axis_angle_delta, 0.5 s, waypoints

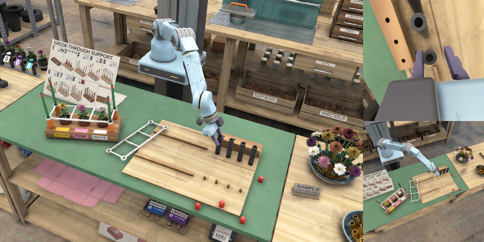R 601 544 99, 7 57 -82, 99 -13 0, 38. Base. Camera 1702 762 1064, -73 -27 -63, -39 92 5

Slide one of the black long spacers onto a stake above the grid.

position: 0.0 0.0 -0.1; rotation: 0.52 -0.20 -0.83 0.1; gripper: 0.0
base: 0.0 0.0 0.0
